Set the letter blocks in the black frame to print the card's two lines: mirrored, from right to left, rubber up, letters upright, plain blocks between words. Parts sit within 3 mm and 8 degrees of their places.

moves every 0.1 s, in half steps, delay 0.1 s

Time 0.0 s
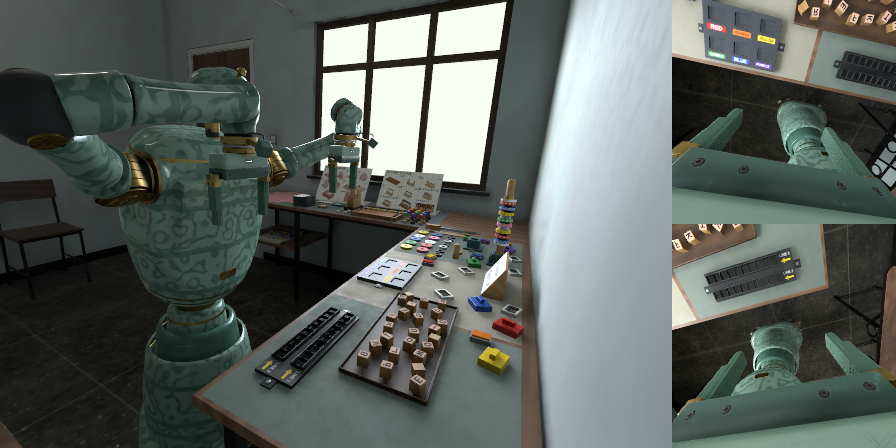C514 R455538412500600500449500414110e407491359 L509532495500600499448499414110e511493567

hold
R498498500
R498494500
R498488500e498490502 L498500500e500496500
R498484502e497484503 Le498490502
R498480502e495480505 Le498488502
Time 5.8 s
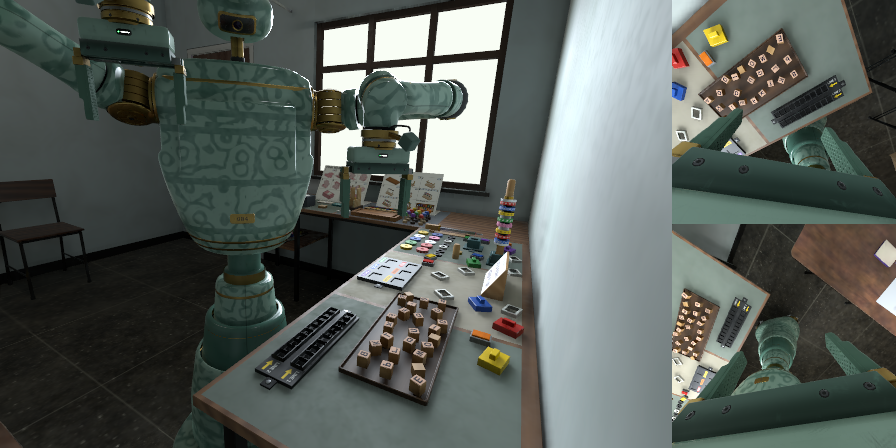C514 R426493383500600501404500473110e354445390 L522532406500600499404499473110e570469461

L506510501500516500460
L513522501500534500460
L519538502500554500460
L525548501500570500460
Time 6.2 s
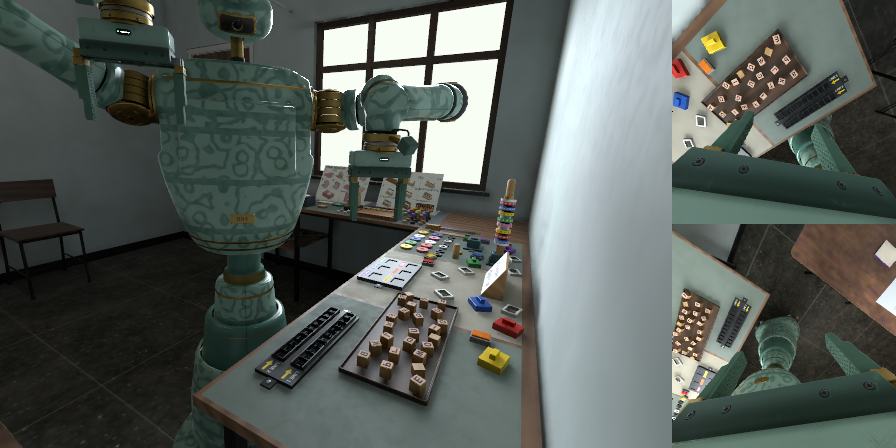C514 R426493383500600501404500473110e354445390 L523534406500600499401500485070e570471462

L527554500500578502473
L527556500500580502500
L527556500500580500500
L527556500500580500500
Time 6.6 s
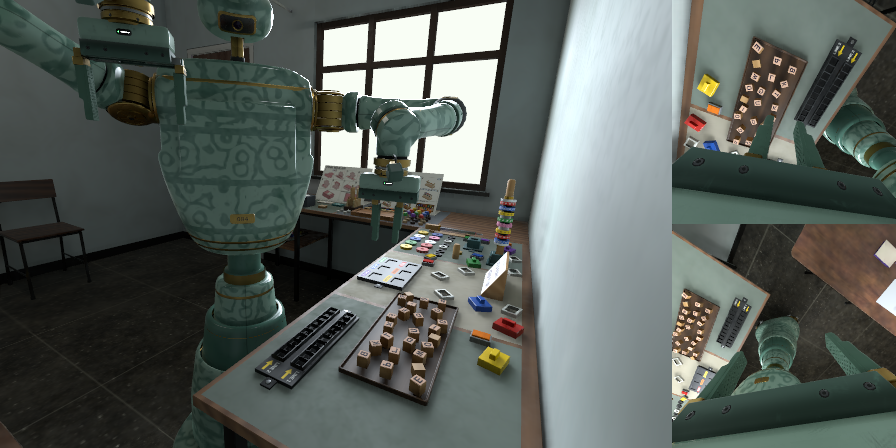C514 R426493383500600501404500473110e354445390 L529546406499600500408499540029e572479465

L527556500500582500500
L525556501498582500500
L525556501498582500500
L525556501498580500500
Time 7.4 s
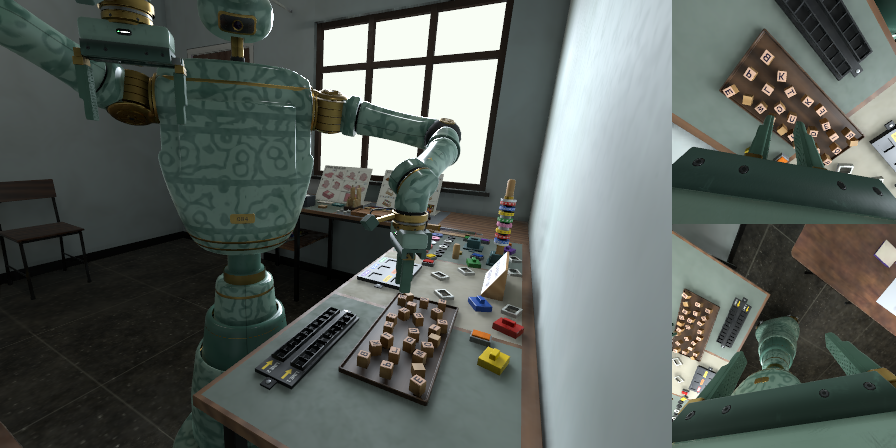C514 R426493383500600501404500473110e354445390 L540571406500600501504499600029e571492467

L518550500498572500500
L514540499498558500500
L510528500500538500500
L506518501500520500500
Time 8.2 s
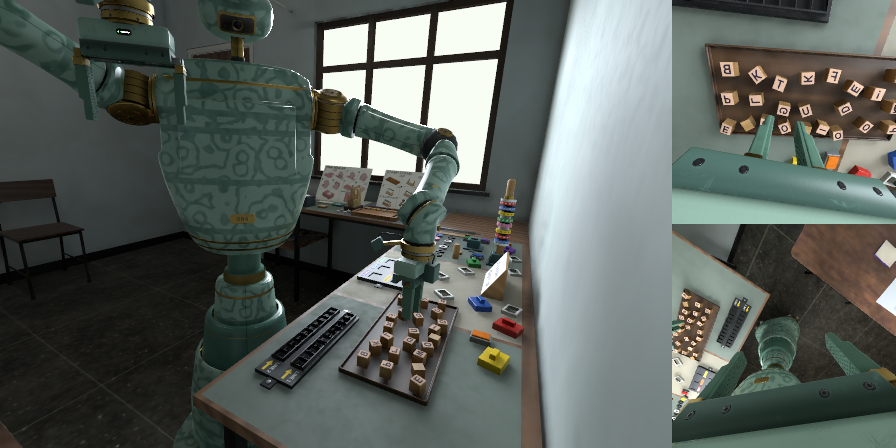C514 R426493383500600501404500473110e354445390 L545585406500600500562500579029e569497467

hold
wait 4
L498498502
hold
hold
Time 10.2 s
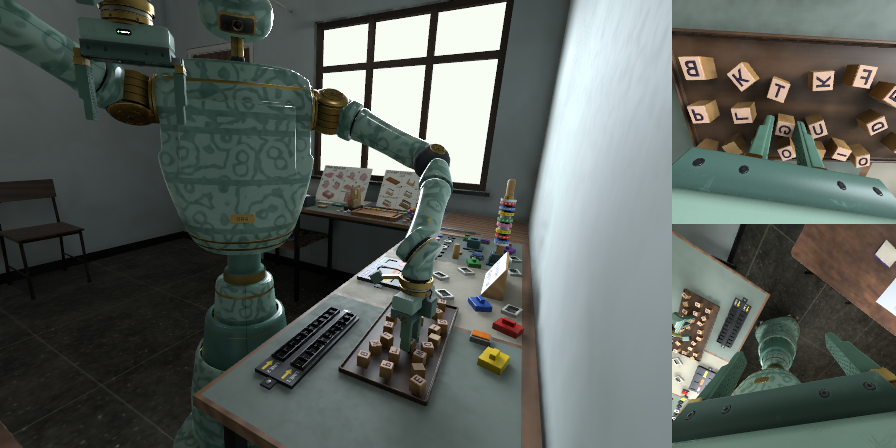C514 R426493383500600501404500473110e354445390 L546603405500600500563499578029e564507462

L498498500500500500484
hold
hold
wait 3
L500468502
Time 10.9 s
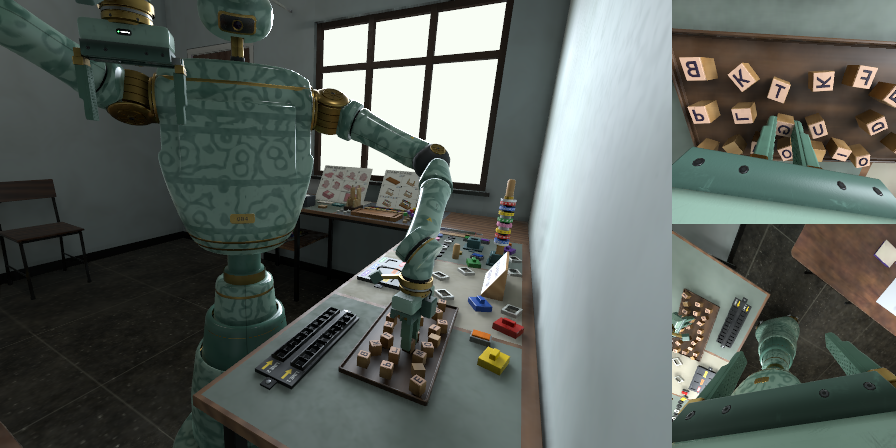C514 R426493383500600501404500473110e354445390 L546603405500600500563499578021e564507462

L498438500498498500500
L481434496500486500500
L461450490502472500500
L439466482502452500500e494490471
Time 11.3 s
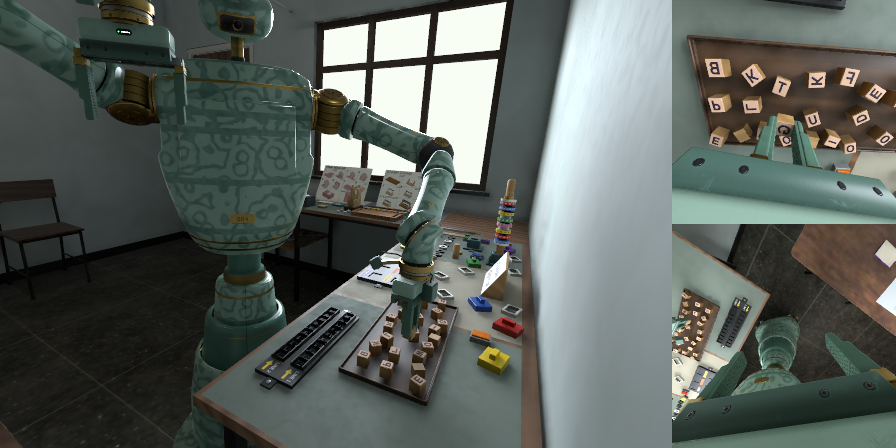C514 R426493383500600501404500473110e354445390 L544593405500600499559500581021e567502464

L424478478500436500500e485498460
L417486477500428500500e478506454
L417490477500428500500
L417494477500428498500
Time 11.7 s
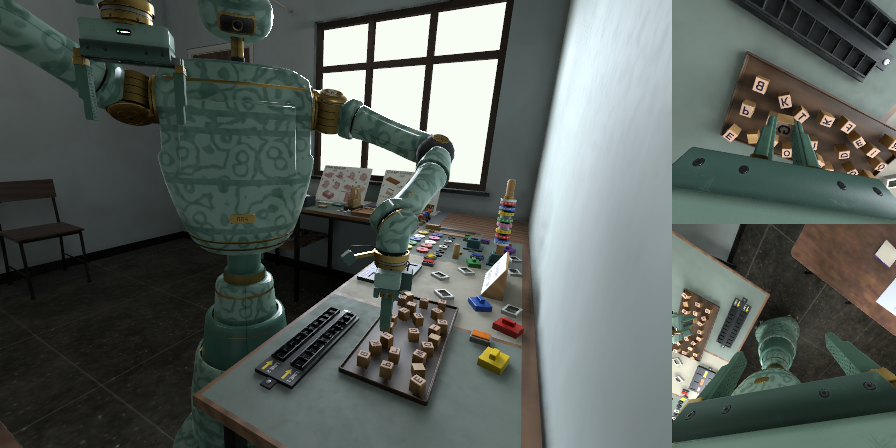C514 R426493383500600501404500473110e354445390 L529588400500600500520500598021e564502457

L417496475500426498500
L417500475500426500500
L417504477498426500500
L417508477498428500500
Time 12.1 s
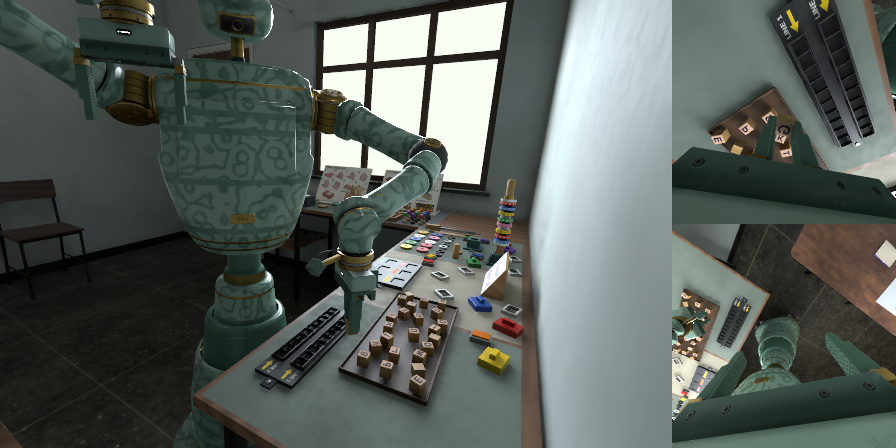C514 R426493383500600501404500473110e354445390 L510587395500600500466500594021e556505446

L419512476500428500500
L430518480500436500500
L444522486500448500500
L463518492498464500500
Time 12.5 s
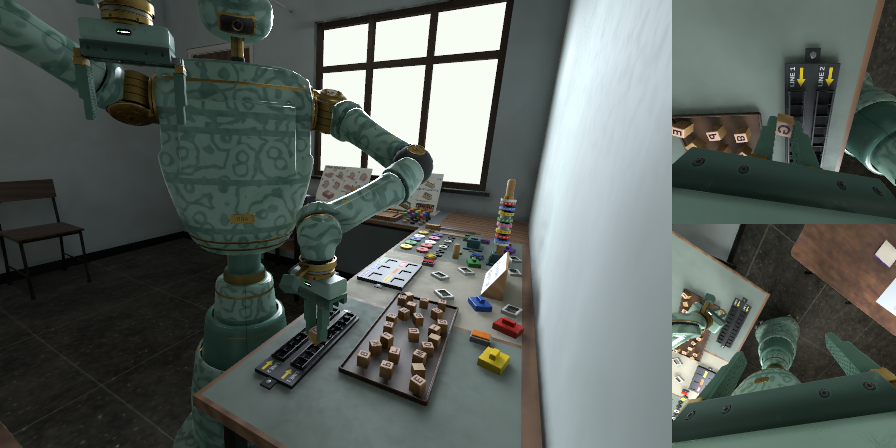C514 R426493383500600501404500473110e354445390 L493590391500600501424500565021e545509436

L480512494498480498500
L491506498
hold
hold
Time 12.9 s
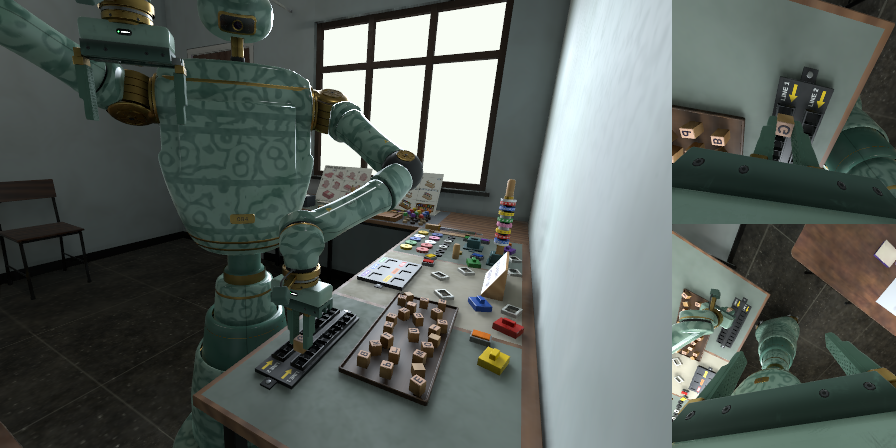C514 R426493383500600501404500473110e354445390 L488593389500600500414500550021e539512433

hold
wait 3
L498506502
L497514503
L497524503
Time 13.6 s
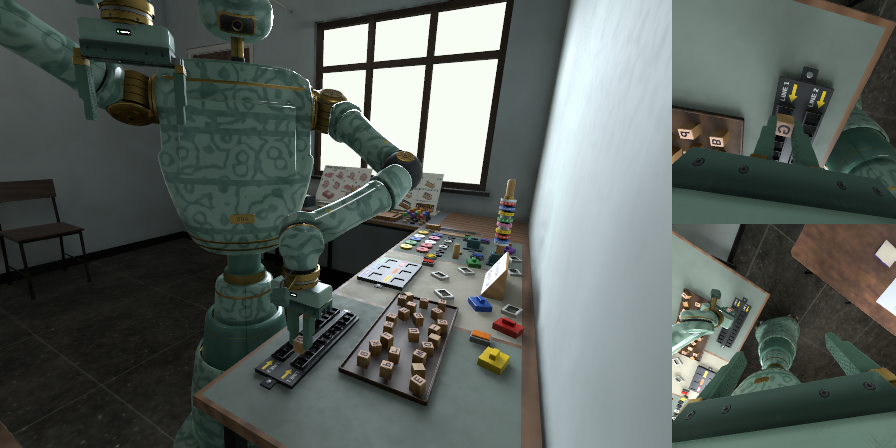C514 R426493383500600501404500473110e354445390 L488594389500600500414500550021e539512434

L500532500
L500528500
L498518500
L500512500
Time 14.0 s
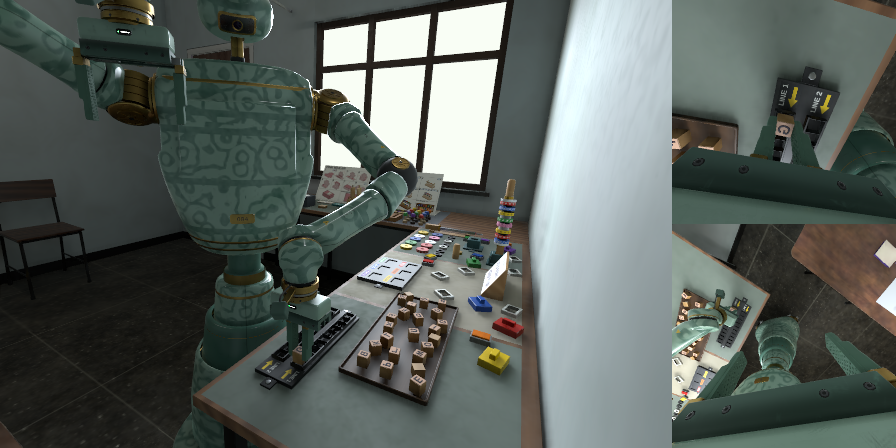C514 R426493383500600501404500473110e354445390 L487600390500600500414500550021e537515434

L500514502
L500510502
hold
hold
L500500500
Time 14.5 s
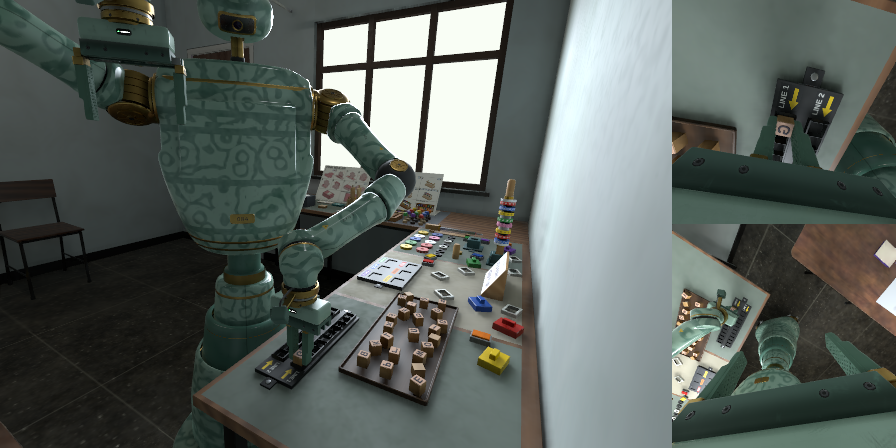C514 R426493383500600501404500473110e354445390 L487602390500600500414500551021e536517434

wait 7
L500500500500500500510
hold
hold
hold
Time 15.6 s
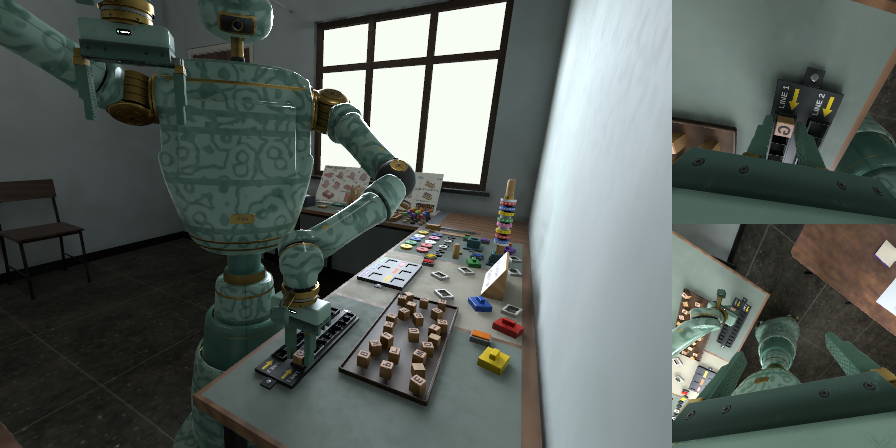C514 R426493383500600501404500473110e354445390 L487602389500600500414500551031e536517434

L500492502
L498472502
L507454505500498500500
L536450515500496500500
L566456531500494500500
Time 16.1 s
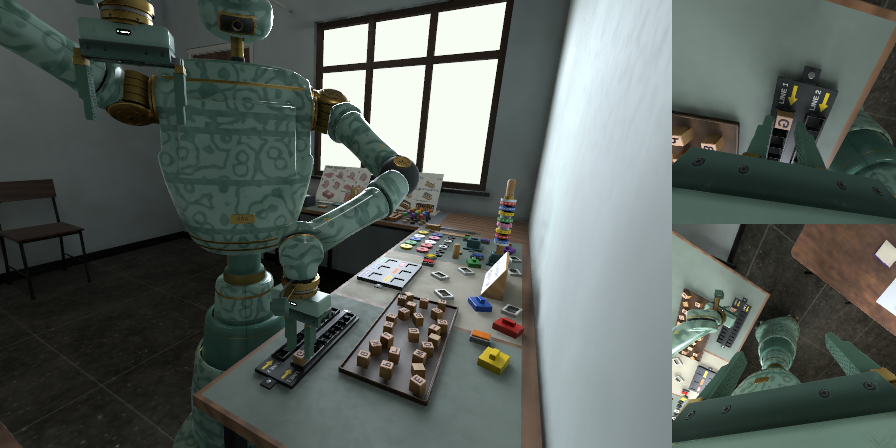C514 R426493383500600501404500473110e354445390 L488597390500600500413500550031e539514434

L593466541500490500500
L607474549502488500500
L611478552502486502500
L614480553500486502500
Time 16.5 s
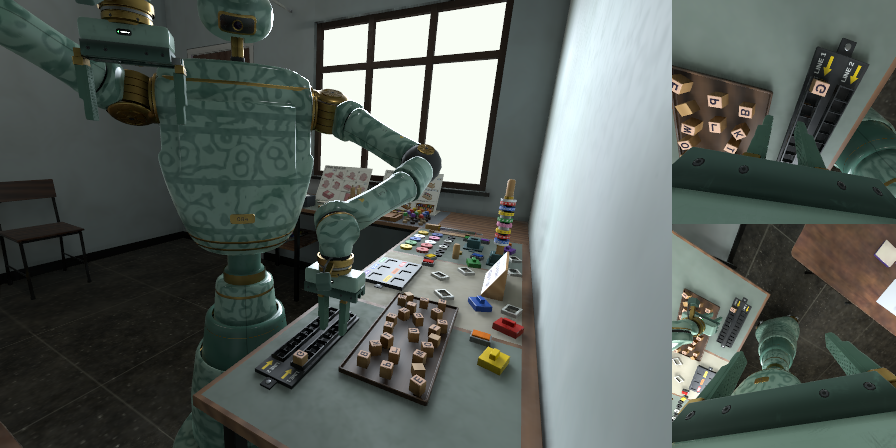C514 R426493383500600501404500473110e354445390 L506589398500600500410500544031e555507445

L614486553500486500500
L614492553502486500500
L614498553502486500500
L613502551500486500500
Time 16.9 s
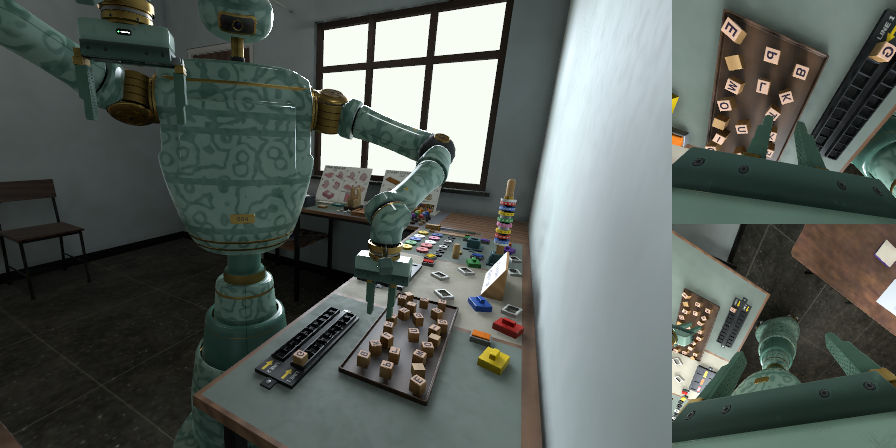C514 R426493383500600501404500473110e354445390 L532586408499600500406500534031e568500464

L613506551500486500500
L611512552502486500500
L598516544500488498500
L577518535500490498500
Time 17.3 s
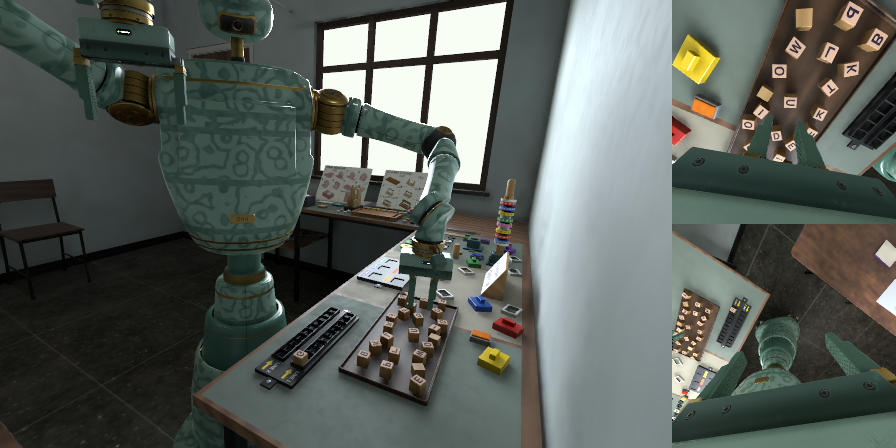C514 R426493383500600501404500473110e354445390 L557588419499600500403499524031e573495480

L552514524500494500500
L532510514500496500500
L513504505
hold
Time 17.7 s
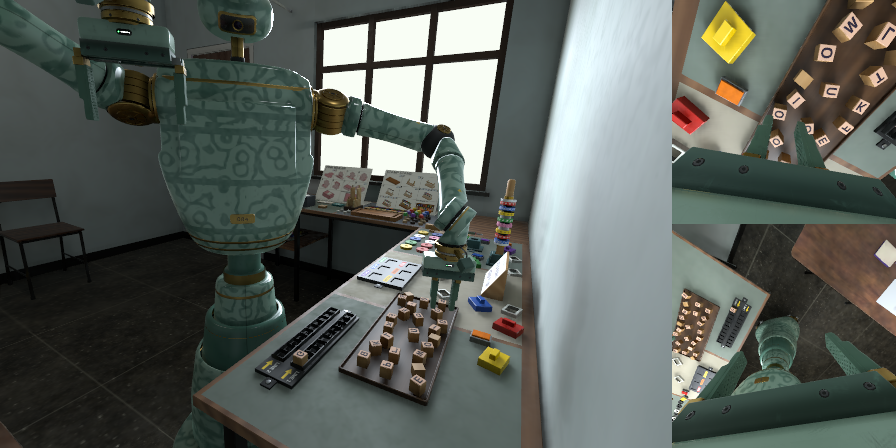C514 R426493383500600501404500473110e354445390 L569591425500600500402500519031e573494484

L500500502
hold
hold
L500502500
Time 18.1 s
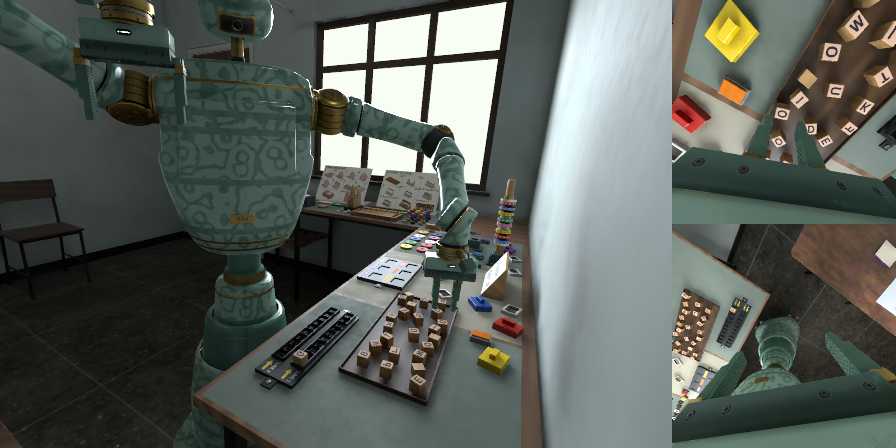C514 R426493383500600501404500473110e354445390 L570591425500600500402500519031e573494485

L500514502
L503528503
L503542503e496514480
L502546502
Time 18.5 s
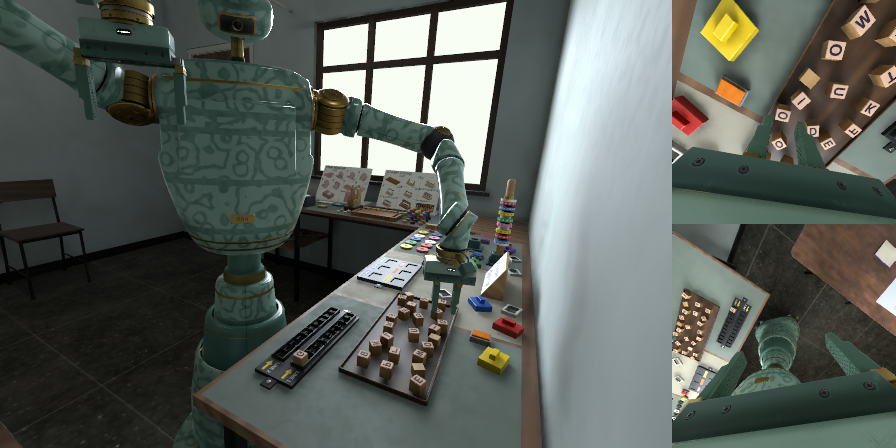C514 R426493383500600501404500473110e354445390 L570595425500600500402500519031e573496484

L502538498
L500526500
L500512500
L500504502
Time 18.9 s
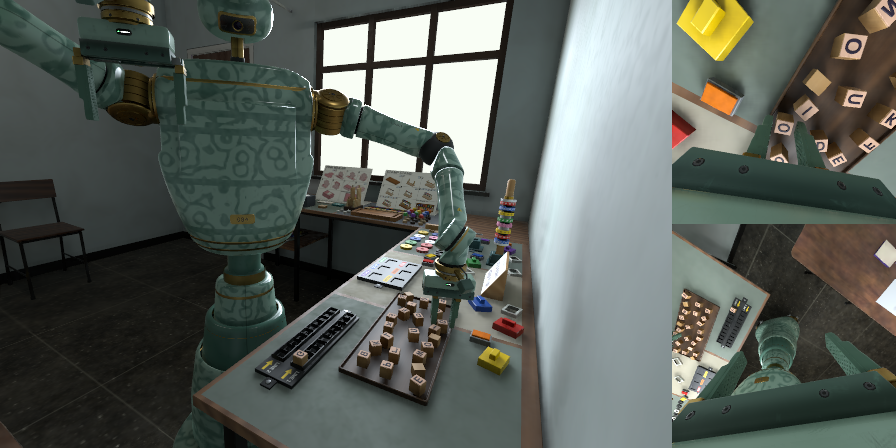C514 R426493383500600501404500473110e354445390 L571603425500600500402500519031e572499480

hold
L498498500500500500482
hold
hold
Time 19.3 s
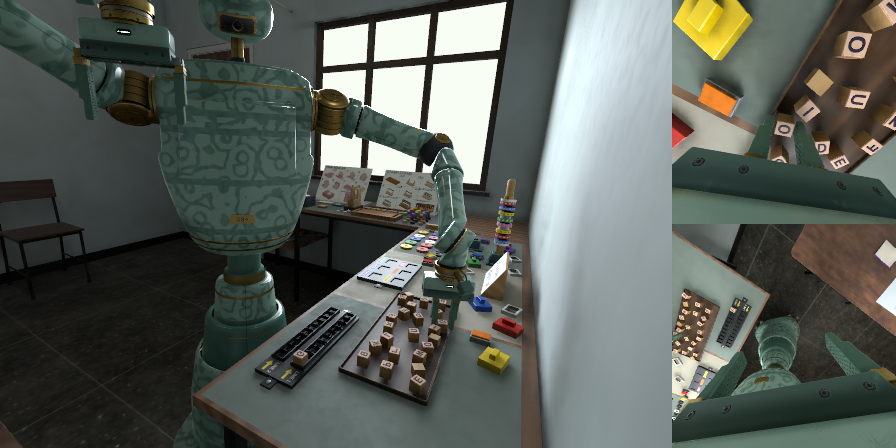C514 R426493383500600501404500473110e354445390 L571604425500600500402500519021e571500479

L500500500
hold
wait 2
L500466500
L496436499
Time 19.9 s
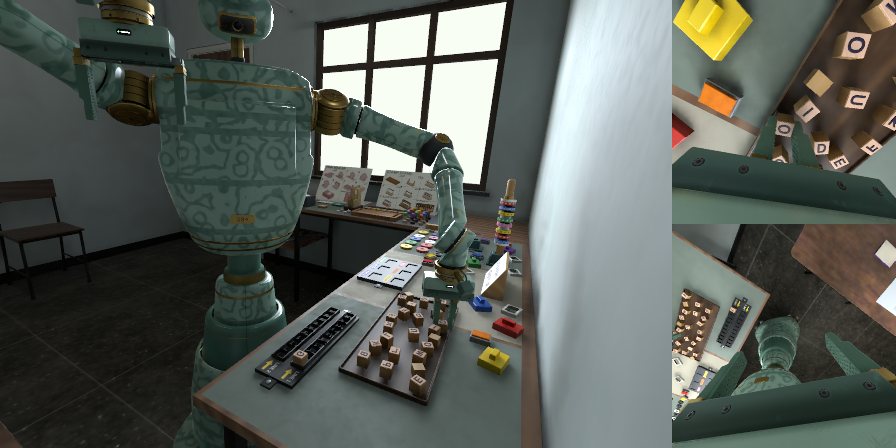C514 R426493383500600501404500473110e354445390 L571603425500600500402500519021e571500479

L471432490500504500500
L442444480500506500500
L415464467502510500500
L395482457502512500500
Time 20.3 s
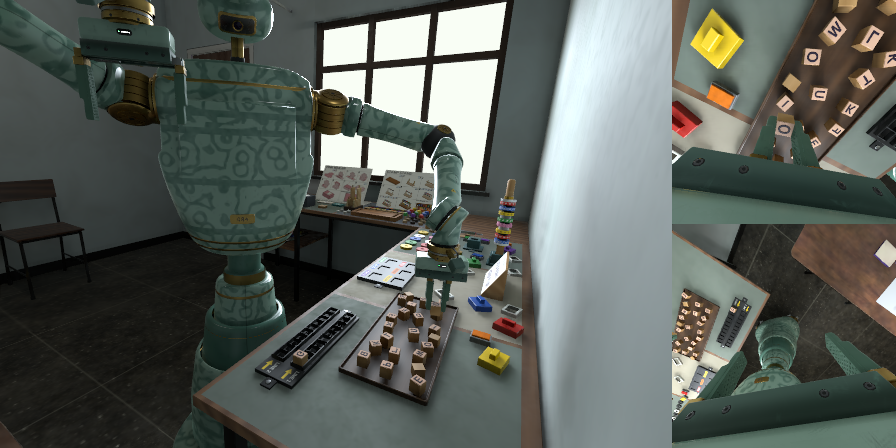C514 R426493383500600501404500473110e354445390 L562590422500600500402500522022e573494483

L386490453500514500500
L386492453500514500500
L386494455500514500500e474522426
L386498455500514502500e467524421
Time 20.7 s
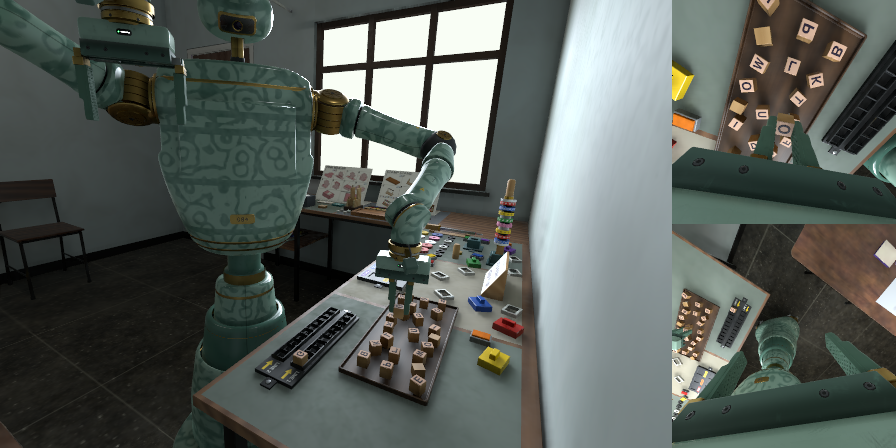C514 R426493383500600501404500473110e354445390 L537588412501600500405500532021e570499471

L386502455498514502500e460526419
L386504455498514500500
L386506455500514500500
L388508457500514500500
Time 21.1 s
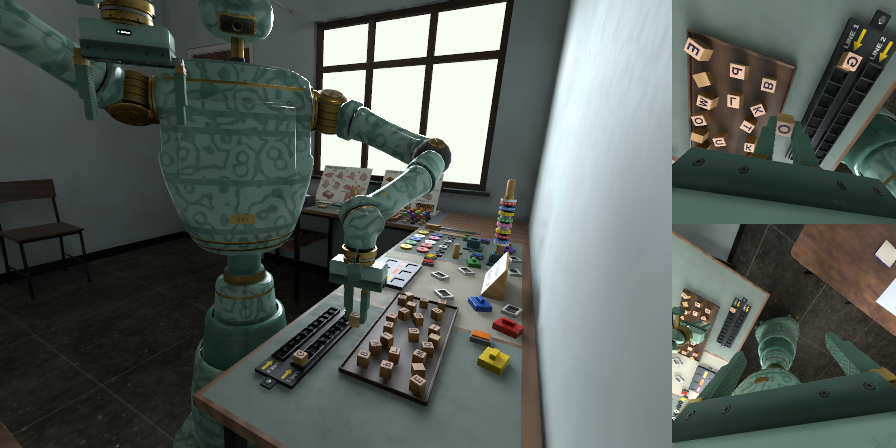C514 R426493383499600501404500473110e354445390 L512588403500600500409500542021e561504453

L404516461498512500500
L422524470498510500500
L449524480
L471520490500504500500
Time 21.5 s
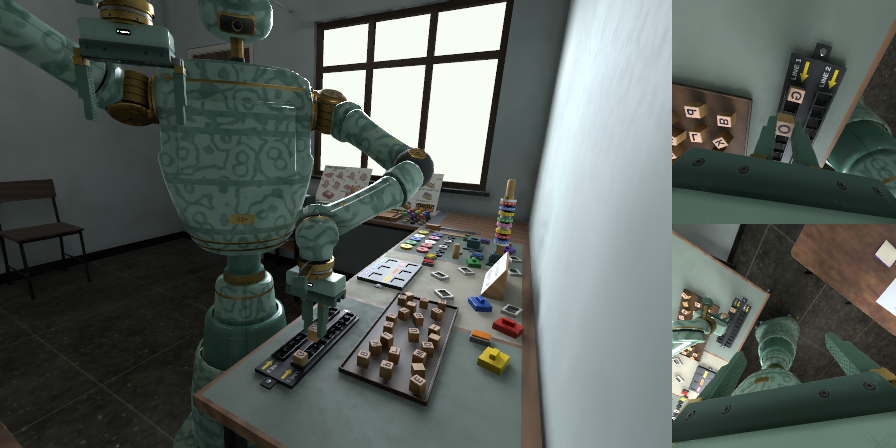C514 R426493383500600501404500473110e354445390 L493592395500600500413500549021e547510439

L487510497
L496502499
hold
hold
hold
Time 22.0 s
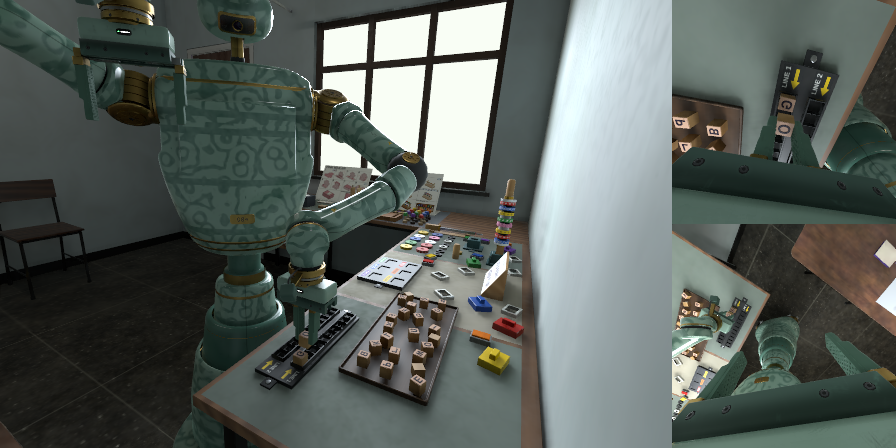C514 R426493383500600501404500473110e354445390 L490594394500600500413500550021e543513437

hold
L502506502
L505512503
L503522503
L500528502
L500524502
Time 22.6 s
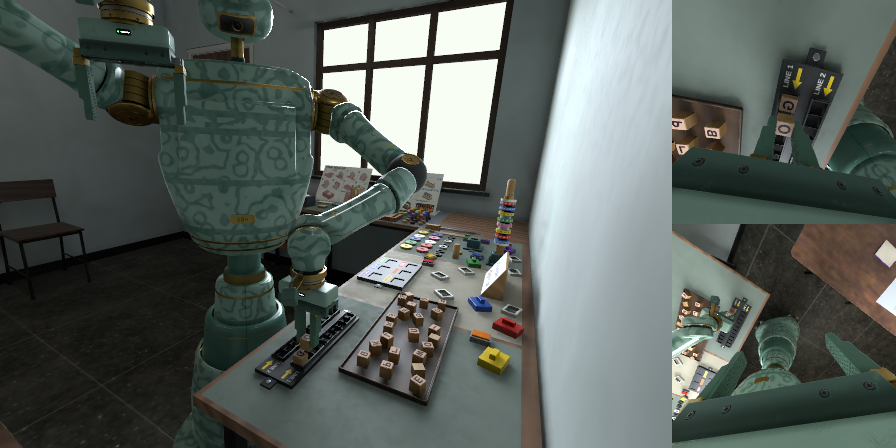C514 R426493383500600501404500473110e354445390 L491597395500600500413500550021e543514437

L500514500
L498512500
L500514500
L500510502
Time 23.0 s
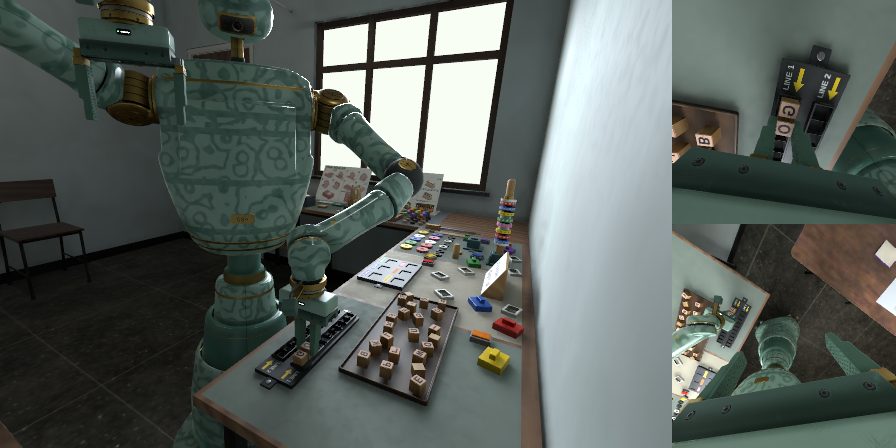C514 R426493383500600501404500473110e354445390 L491601395500600500413500550021e541516438

hold
hold
L500500500
hold
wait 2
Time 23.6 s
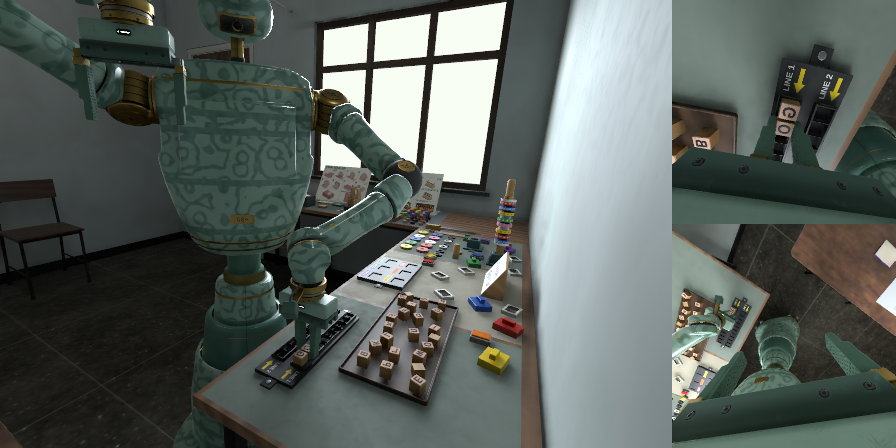C514 R426493383500600501404500473110e354445390 L491602395500600500413500550021e541517438

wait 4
L500500500500500500510
hold
hold
hold
L500492502
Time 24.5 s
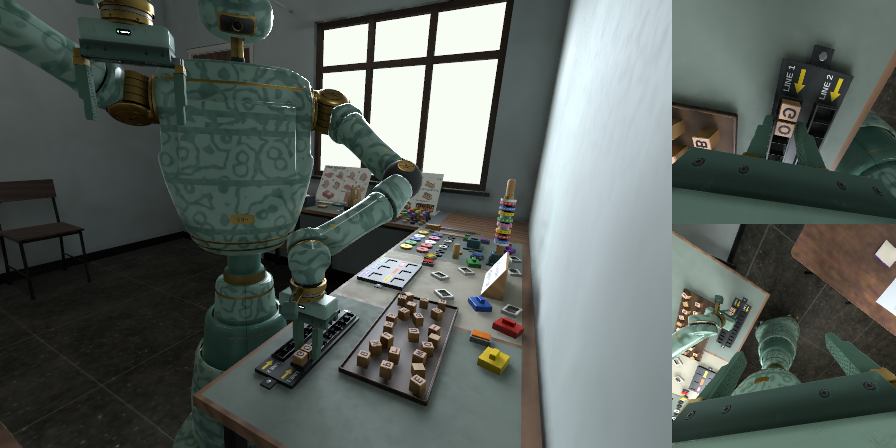C514 R426493383500600501404500473110e354445390 L491603395500600500413500550031e541517438

L498472502
L507452505
L535450519500504500500
L565456537500510500500
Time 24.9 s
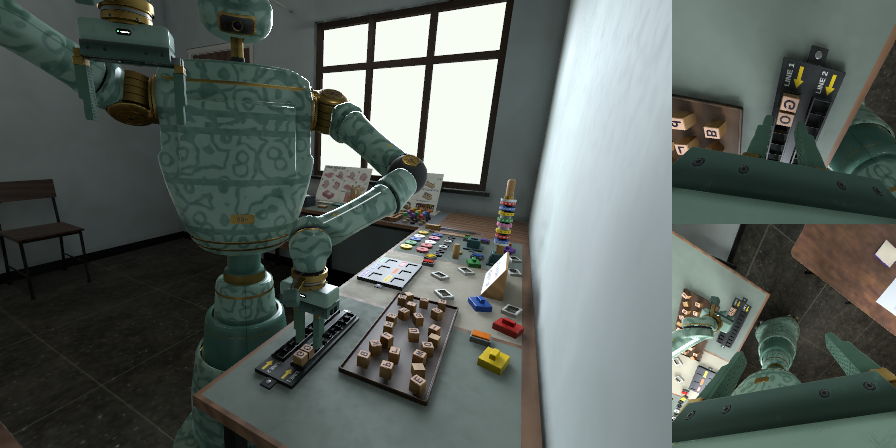C514 R426493383500600501404500473110e354445390 L492596396500600500414500550031e543514438

L591466554500516500500
L605474561500520502500
L610478564502520502500
L612482566502520500500
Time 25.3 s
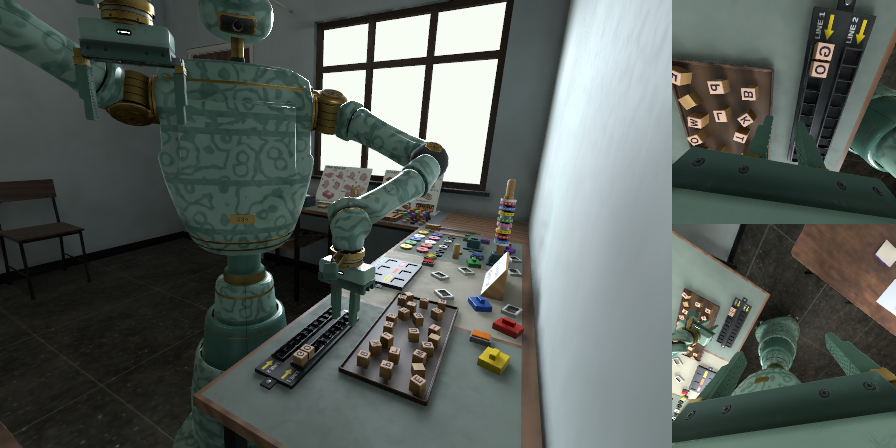C514 R426493383500600501404500473110e354446390 L513589407500600500420500561031e559506451

L610486564500522500500
L610492564500522500500
L612496566502520500500
L612502566502520500500
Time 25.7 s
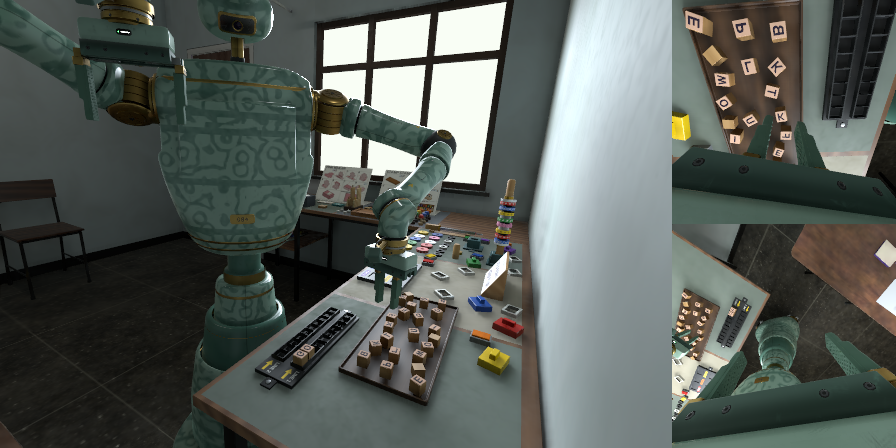C514 R426493383500600501404500473110e354446390 L537586420500600500431500572031e571498473

L612508564500522500500
L607512561500520500500
L594516556500518500500
L575518543500516500500
